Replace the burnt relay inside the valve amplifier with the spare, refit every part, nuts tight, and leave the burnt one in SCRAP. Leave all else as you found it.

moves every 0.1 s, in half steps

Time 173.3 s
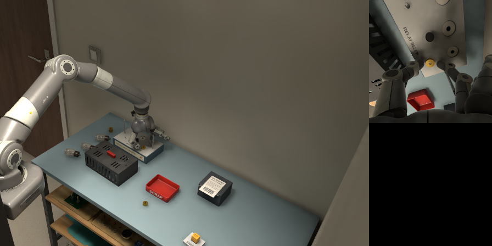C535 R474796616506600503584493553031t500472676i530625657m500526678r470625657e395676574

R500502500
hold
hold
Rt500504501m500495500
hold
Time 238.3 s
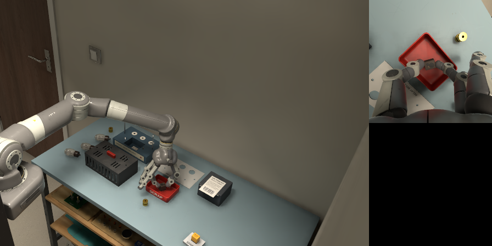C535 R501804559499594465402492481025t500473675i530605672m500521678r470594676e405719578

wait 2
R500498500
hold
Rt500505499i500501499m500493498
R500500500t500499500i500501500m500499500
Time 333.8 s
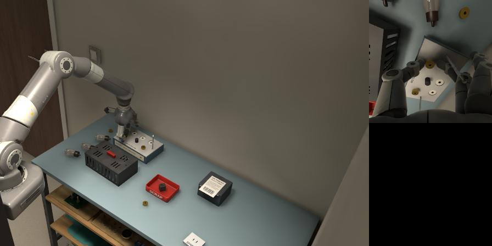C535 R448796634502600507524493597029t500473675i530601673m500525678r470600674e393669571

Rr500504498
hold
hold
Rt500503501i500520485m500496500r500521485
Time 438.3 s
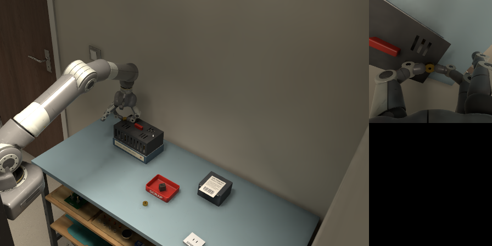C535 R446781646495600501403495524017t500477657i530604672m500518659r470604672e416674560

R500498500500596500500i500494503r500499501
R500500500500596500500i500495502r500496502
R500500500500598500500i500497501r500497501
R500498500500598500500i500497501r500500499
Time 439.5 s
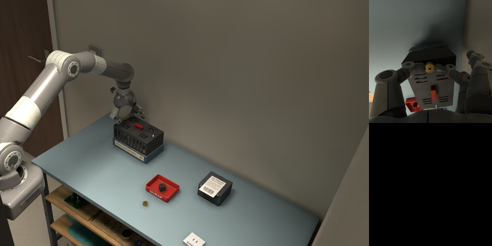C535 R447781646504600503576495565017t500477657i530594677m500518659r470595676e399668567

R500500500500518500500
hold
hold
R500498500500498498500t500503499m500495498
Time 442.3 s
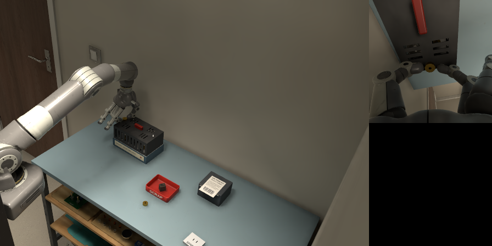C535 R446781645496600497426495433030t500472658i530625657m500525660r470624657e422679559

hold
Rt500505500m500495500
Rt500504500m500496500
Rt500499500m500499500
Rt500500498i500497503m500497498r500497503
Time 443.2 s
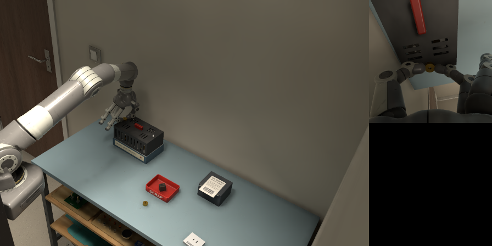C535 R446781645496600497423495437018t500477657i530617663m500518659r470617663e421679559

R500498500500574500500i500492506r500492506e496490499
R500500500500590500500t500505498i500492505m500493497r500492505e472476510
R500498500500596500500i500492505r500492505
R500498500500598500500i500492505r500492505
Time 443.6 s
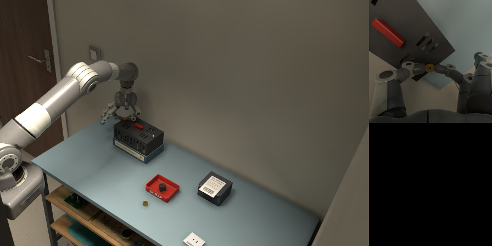C535 R446781646495600499400495496017t500477658i530607670m500518659r470607670e418676560

R500500500500598500500i500492505r500492505
R500498500500598500500i500493503r500492504
R500498500500598500500
R500500500500598500500
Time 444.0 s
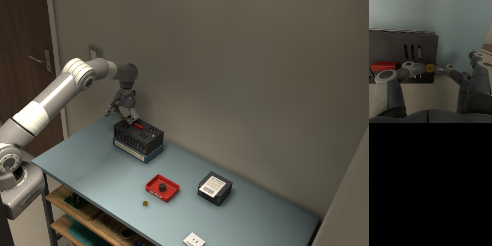C535 R446781646496600503425495566017t500477658i530598675m500518659r470598675e415672560

R500498500500598500500i500497502r500497501
R500498500500596498500
R500500500500596498500
R500498500500598500500
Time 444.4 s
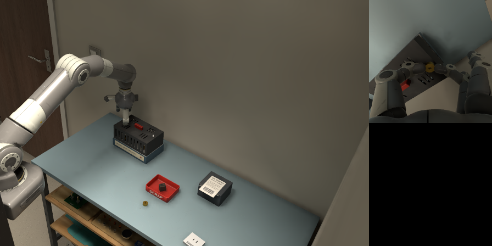C535 R446781646500600505489495599017t500477658i530596676m500518659r470595676e409669562

R500498500500600500500
R500500500500600500500
R498498500500594500500
R498498500500582500500
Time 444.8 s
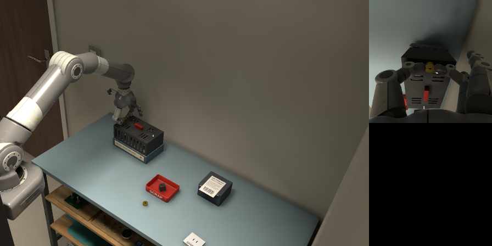C535 R447781646503600504560495580017t500477658i530595677m500518660r470595676e402668566

R500500502500554498500
R500498502500522498500
hold
hold
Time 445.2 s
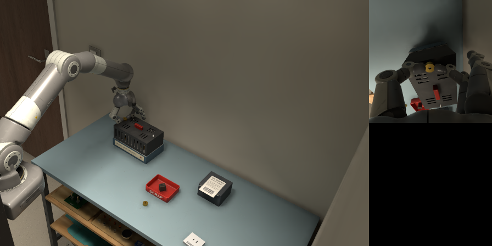C535 R447781646504600503578495562017t500477658i530595677m500518660r470595676e400668567

R500498502500496500500t500503499m500495498
R500498502500490500500t500501500m500499500
R498498502500462500500t500499500m500501500
R498498502500432500500t500498500m500502500
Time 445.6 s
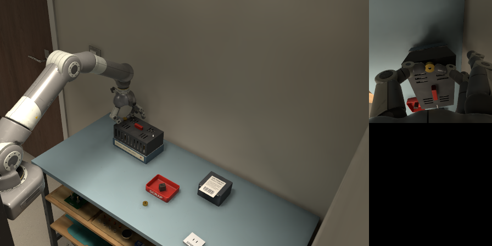C535 R447781646504600504570494572019t500476658i530595677m500519660r470595676e401667566

R500498500500412500500t500496499m500503499
R502500498500402500500t500495499i500504498m500505499r500504498
R500500500500398500500i500516491m500505500r500515492
R498500500500398500500t500499500i500521487r500520489
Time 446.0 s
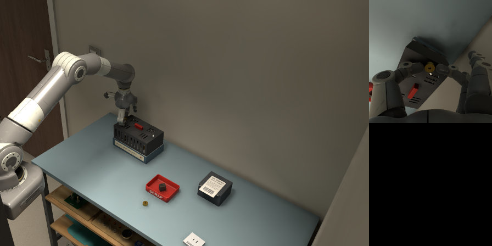C535 R446781646500600506505494600029t500472657i530601674m500524660r470600674e407668563

R498500500500400500500i500520487r500519488
R500500500500402500500i500514489r500514490
R500502500498404500500i500508493r500510492
R500502498498404500500i500504496
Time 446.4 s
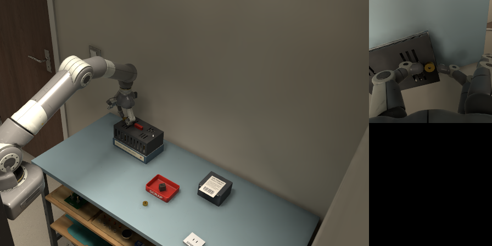C535 R446781646497600504435495576030t500472657i530619662m500525660r470621660e413671560

R498500498500402500500
R500498498500404500500i500508493r500502498
R500500500500404500500i500505496
R500502500500404500500i500505496
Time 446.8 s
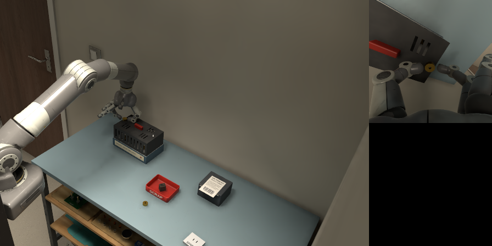C535 R446781646495600501401495511030t500472657i530623658m500525660r470624657e417674560

R500502500500404500500i500501499e519520496
R500500498498406500500e532530490
R500500498500416500500i500501499
R502500500500438500500
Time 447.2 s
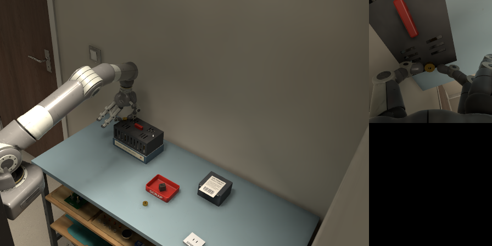C535 R446781645496600497418495444030t500472657i530623659m500525660r470625657e422679558

R498500500500470500500
hold
hold
Rt500503500m500497500
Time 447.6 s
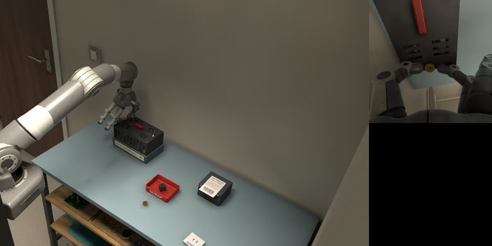C535 R446781645496600497426495433030t500472657i530623659m500525660r470625657e422679558

Rt500505500m500495500
hold
Rt500504500m500496500
Rt500498500m500499500
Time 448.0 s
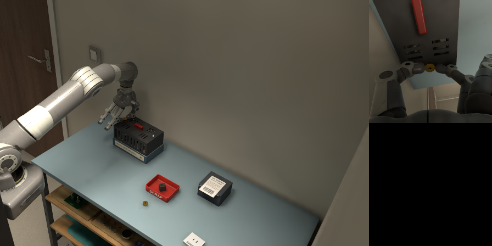C535 R446781645496600497426495433021t500476658i530623659m500520660r470625657e422679558

Rt500500499i500500499m500498499r500498502
Rt500502498i500496503m500495497r500493506
Rt500505498i500493506m500492497r500493506
R500500500500504500500i500493505r500492506
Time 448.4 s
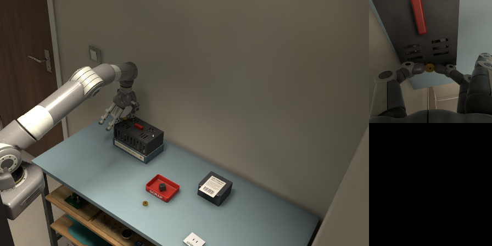C535 R446781645496600497425495434018t500477657i530615665m500518659r470619662e422679558

R500498500500530500500i500495504r500492506
R500498500500562500500t500505499i500495503r500492506
R500500502500584500500i500494504m500493498r500492505e481484510
R500500502500594500500r500492505e468476514
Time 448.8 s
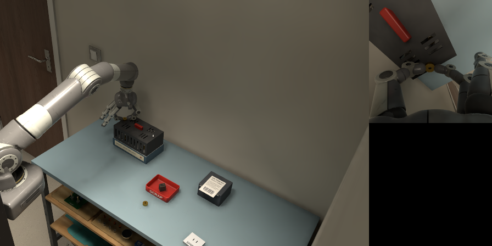C535 R446781646495600499403495478017t500477657i530608670m500518659r470608669e420677559

R500500500500596500500i500494504m500493497r500492505
R500500500500596500500r500492505
R500500500500598500500i500497501r500492504
R500500500500598500500
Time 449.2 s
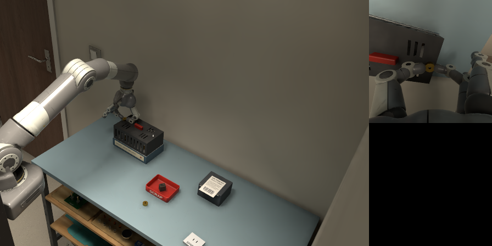C535 R446781646496600503414495550017t500477658i530603673m500518660r470599675e415673560

R500500500500598500500
R500500500500598500500i500496502r500497501
R500500500500598500500i500494503
R500500500500596500500
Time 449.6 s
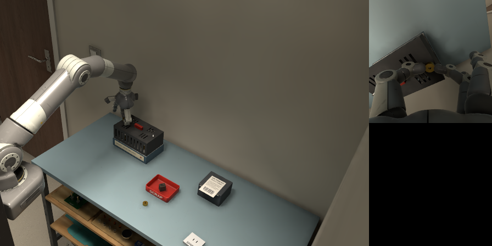C535 R446781646498600505472495596017t500477658i530599675m500518660r470595676e411670562

R500500500500596500500
R500500500500598500500i500497501
R500500500500600500500
R498500500500598500500
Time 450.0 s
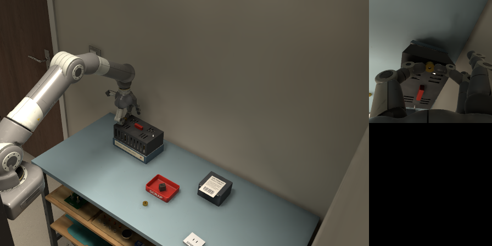C535 R447781646502600505545495589017t500477658i530595676m500518660r470595676e404668565

R500500500500590498500
R500500500500570498500
R498500502500536500500
R500500502500510500500
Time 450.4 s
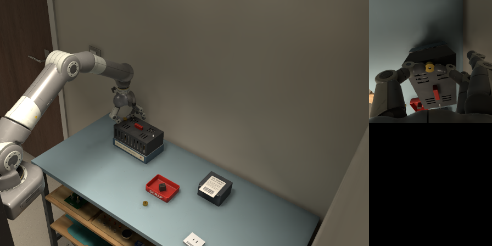C535 R447781646504600503578495562017t500477658i530595676m500518660r470595676e399668567

hold
hold
R498498502500496500500t500503499m500496498
R498498502500490500500t500501500m500499500
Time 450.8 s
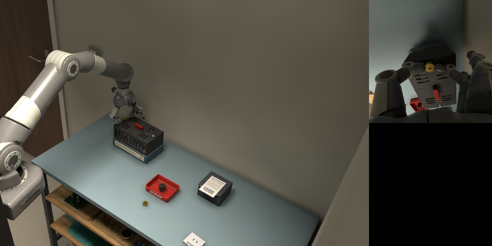C535 R447781646504600503577495564018t500477658i530595676m500518660r470595676e399668567

R498498502500464500500t500499500m500501500
R498498502500434500500t500497500m500502500
R500500500500412500500t500496499m500503499
R500500500500402500500t500495500i500504498m500505500r500504498
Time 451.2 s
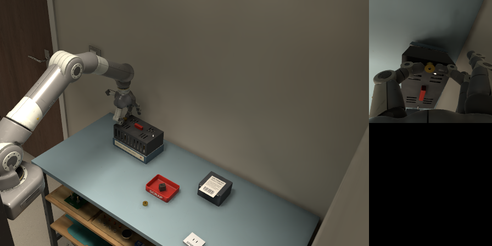C535 R446781646502600505534495594024t500474658i530595676m500521660r470595676e403667565

R500500500500398500500t500496500i500515492m500505500r500515492
R500500500500398500500t500499500i500517491r500520488
R500500500500400500500i500516490r500519488
R500500498500402500500i500515489r500515489
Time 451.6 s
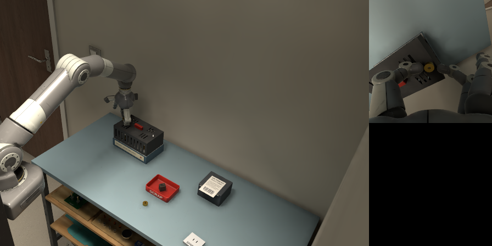C535 R446781646498600505458494591030t500472657i530613666m500525660r470616664e410669562

R500502498498402500500i500512491
R500500500500404500500i500508493r500506495
R498500500500404502500i500504497
R500500498500404500500i500501499
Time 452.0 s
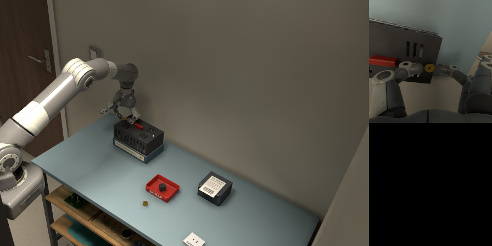C535 R446781646495600502408494538030t500472657i530622660m500525660r470624657e415672560

R500500500500404500500i500504496
R500502498500402500500i500503497
R498502500500402500500i500503497e527526491
R498500498500408500500e536530487
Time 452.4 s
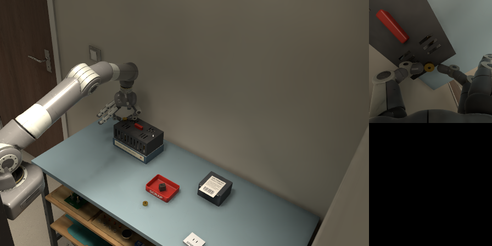C535 R445781645495600498407495465030t500472657i530622659m500525660r470624657e420677559

R502500498500418500500i500504496
R502500500500438500500
R498500502500470500500
hold
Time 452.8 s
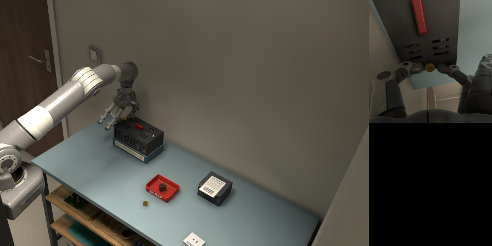C535 R446781646496600497426495433030t500472657i530622659m500525660r470624657e422680558

hold
Rt500503500i500503498m500497500
Rt500505500m500495500
Rm500495500
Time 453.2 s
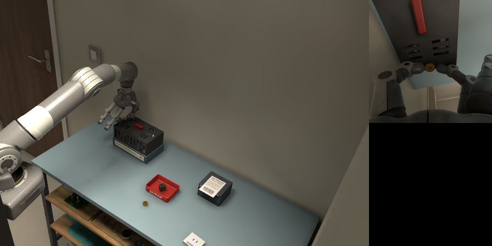C535 R446781645496600497426495433024t500475657i530624658m500522660r470624657e422680558

Rt500504500m500495500
Rt500498500m500499500
Rt500499500i500499501m500498499r500499501
Rt500501499i500493506m500496498r500494505
Rt500505498m500492496r500493506
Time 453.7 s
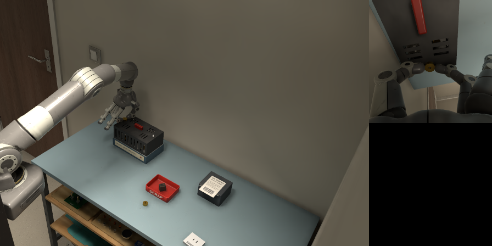C535 R446781645496600497426495433020t500475658i530623659m500519659r470622659e422680558

R500500500500504500500i500492506m500493497r500492506
R500498500500530500500t500505498i500492506m500493497r500492506
R500498500500562500500i500492506r500492506
R500500500498582500500i500492505r500492505e479482507
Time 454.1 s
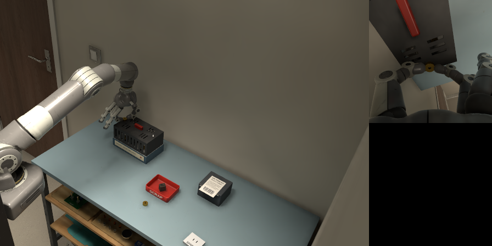C535 R446781646495600498412495453018t500477657i530613666m500518659r470613666e422679558

R500500500500592500500i500492505r500492505e470474514
R500498502500598500500i500492505r500492505
R500498500500598500500i500492505r500492505
R500500500500598500500i500492504r500492504
